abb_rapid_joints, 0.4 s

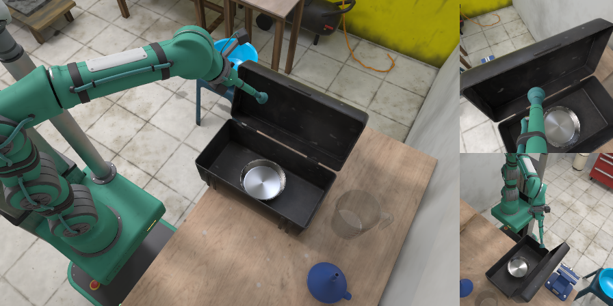R joints -60 -1 -1 99 -14 55 153, 354 513 330, 29 51 -81, 93 -33 13, 40. Torso joints 514. Camera 620 -21 1065, -29 40 -87, 83 55 -2
MoveAbsJ [-60.0,-1.3,-0.9,98.9,-14.3,55.1,152.6], vmax, fine, tool0;
g_MoveTo 40.0;
Set_torso [513.7];

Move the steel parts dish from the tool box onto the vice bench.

MoveAbsJ [-54.2,3.3,1.2,98.3,-14.9,61.8,144.6], vmax, fine, tool0;
